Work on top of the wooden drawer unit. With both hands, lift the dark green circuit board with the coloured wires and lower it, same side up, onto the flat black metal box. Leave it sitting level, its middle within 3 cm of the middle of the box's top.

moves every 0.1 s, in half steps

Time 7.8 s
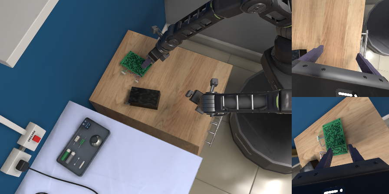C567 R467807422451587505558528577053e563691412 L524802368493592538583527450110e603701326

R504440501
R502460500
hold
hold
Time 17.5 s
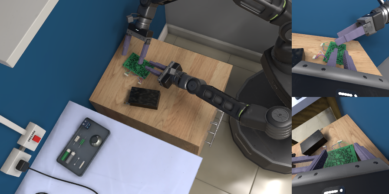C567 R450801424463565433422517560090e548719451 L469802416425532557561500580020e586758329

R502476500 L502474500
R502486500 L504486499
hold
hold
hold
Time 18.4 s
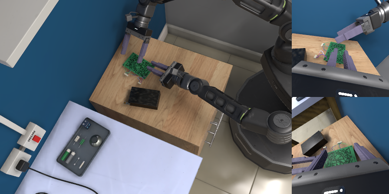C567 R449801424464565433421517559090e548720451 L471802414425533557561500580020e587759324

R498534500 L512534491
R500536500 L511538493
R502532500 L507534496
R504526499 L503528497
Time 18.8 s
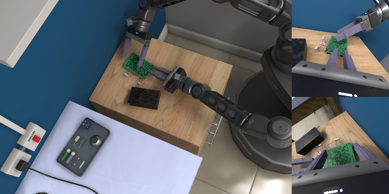C567 R448809424464565433421518559090e546725451 L473810413425533557561500579020e589766323

R505520497 L500518502
R509512494 L497510505
R511502493 L493504506
R511498493 L494500508
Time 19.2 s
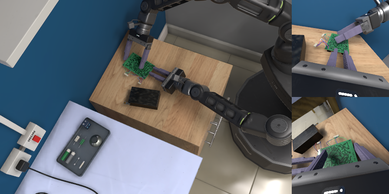C567 R449812423464565433421517559090e546725452 L472813414425532557561500579020e589768326

R511498493 L493498506
R511496493498500500500 L495496503
L497498505
R510500490
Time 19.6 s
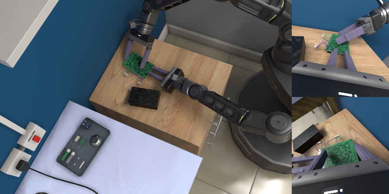C567 R450812424462564433422516560091e547724452 L471813414425533557561500579020e588767327

hold
hold
R510492490 L499494504
R510484490 L499486504
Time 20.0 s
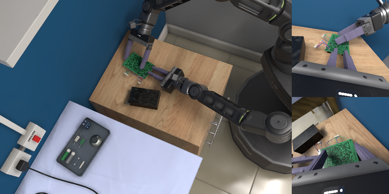C567 R450811423462564434422516560091e547723452 L471812414425533557561500579020e588766327

R510470491 L499472504
R508462492 L499462504
R503454497 L500458502
R504456499500500500500 L502456498
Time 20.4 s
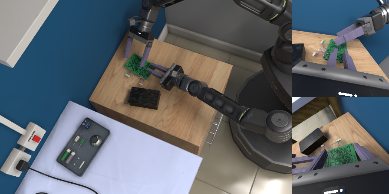C567 R451804422463564433422517560090e548719451 L470805415425532557561500579020e587761327

R502464500 L503464497
R502476500 L504474499
R502486500
R502494500
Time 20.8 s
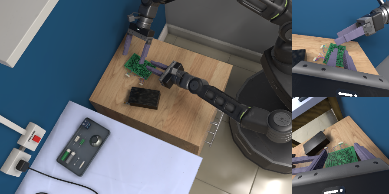C567 R451799422463564433422517560090e550715451 L470800415425533557561500580020e587757326

hold
L502496500
R502498500 L504496499
R500500502 L511500493
R497504503 L516504488
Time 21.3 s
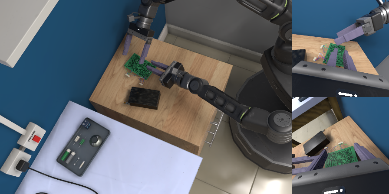C567 R451799423463564433422517560090e550716451 L471800414425532557561500579020e587757324

R497514503 L518512488
R499524504 L517522492
R500534502 L515534493
R500538502 L511538493
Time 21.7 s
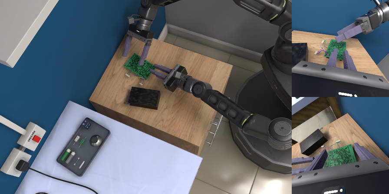C567 R450805423463564433422518560090e548720452 L474805412425533557561500579020e589763320

R502534500 L507536496
R504526499 L504528499
R505518497e492510492 L500518500
R507510494e496502493 L497512503
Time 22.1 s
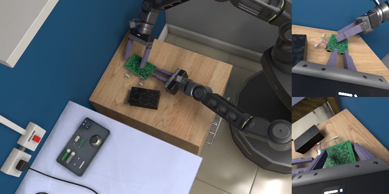C567 R450811423463564433422517560090e546724451 L475812412425533557561500579020e590769321

R510502491 L493504506
R511498495 L494498508
R511498495 L493496506
R511498493 L493498504500498500500
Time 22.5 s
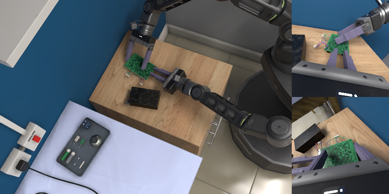C567 R452812422462564433422517560091e547722452 L473813413425533557561500579020e589768324

hold
hold
hold
hold
R510492491 L499492506
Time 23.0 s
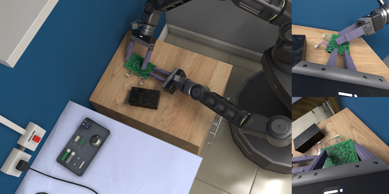C567 R452812422462564434422516561091e547721452 L472813413425533557560500580020e589768324

R510484491 L499484506
R508472492 L499472504
R508462492 L498462502
R503454497 L500456500
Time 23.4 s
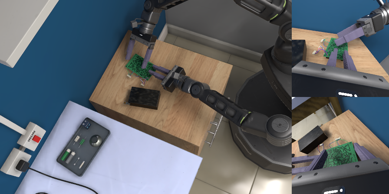C567 R453807421463564433422517560090e549718451 L472808414425533557560500580020e588764324

R502456500 L502456500
R502466500 L504464501
R502476500 L502474500
R502484500 L502486500
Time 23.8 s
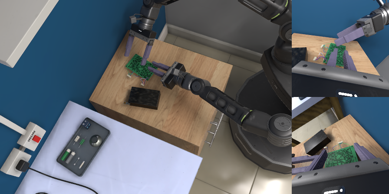C567 R453800421463564433422517560090e550714451 L472800414424533557560500580020e587758323

hold
hold
L502498498
L503498497
R498500502 L511502493
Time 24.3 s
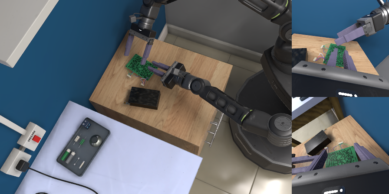C567 R453799421463564433422517560090e551714451 L472800414424533557560500580020e587758322

R497504503 L516506488
R497514503502500500500 L518514488
R498526502 L516524490
R500534502 L515536493502500500500
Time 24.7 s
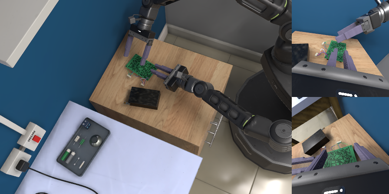C567 R452803422464565433422517560090e549717451 L475804411424533557560500580020e589762318

R500536502 L511538495
R502534500 L507534496
R504526499 L504528499
R505518497 L498518502
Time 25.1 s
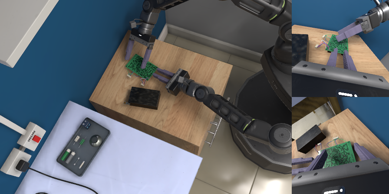C567 R452810422463565433422517560090e547721451 L477811411425532557560499580020e591769318

R507510494500500500500 L495510503
R511504493 L495504505
R513500493 L493498506
R511496493 L493496506
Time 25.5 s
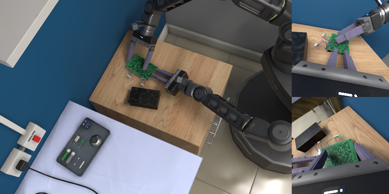C567 R454812421463565433422517560090e548721452 L475813412425532557560499580020e590770321

R509496494 L495496503
R510498491 L497498505
hold
hold
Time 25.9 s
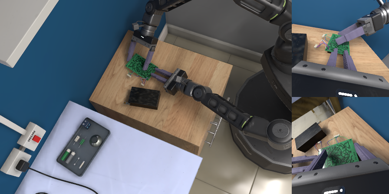C567 R454812421462565434422516560091e548719452 L474813412425532557560499580020e590769322

R508492492 L499494504
R508484490 L497486505
R508472492 L499474504
R508462492 L501462504
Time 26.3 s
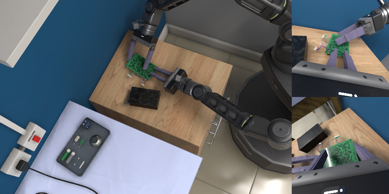C567 R454809420463565433422517560090e549717452 L474810412425532557560499580020e589767321

R504456499 L500456502
R502456500 L502456498
R502464498 L504466499
R502474498 L502476500
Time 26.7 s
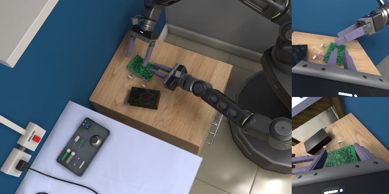C567 R455800420463565433422517560090e551713451 L474801412424532557560499580020e588760320

R502486500 L502486500
hold
hold
hold
